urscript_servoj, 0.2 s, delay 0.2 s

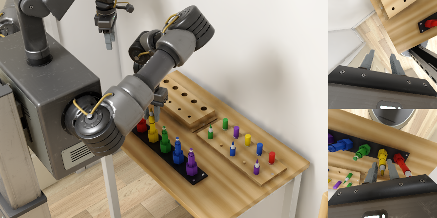R joints 111 -8 -121 111 -52 8 -4, 396 9 113, 0 0 -100, -51 86 0, 28. L joints 124 48 -120 121 -75 17 117, 450 336 231, 1 0 -100, -68 -73 0, 45. Torso joints 716. Base. Camera -373 -1194 1316, 44 64 -64, 80 -59 -5
servoj([1.9289, -0.1376, -2.1058, 1.9455, -0.9080, 0.1356, -0.0703]) # right
rq_move(190) # right
servoj([2.1596, 0.8384, -2.0889, 2.1153, -1.3139, 0.2898, 2.0361]) # left
rq_move(151) # left
set_torso([0.716])
set_base([0.000, 0.000, 0.0000])

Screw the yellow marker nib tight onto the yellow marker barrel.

servoj([1.9698, -0.1647, -2.1595, 1.9479, -0.8334, 0.1501, -1.0251]) # right
servoj([2.1591, 0.8372, -2.0888, 2.1145, -1.3138, 0.2900, 2.0365]) # left
set_base([0.000, 0.000, 0.0002])
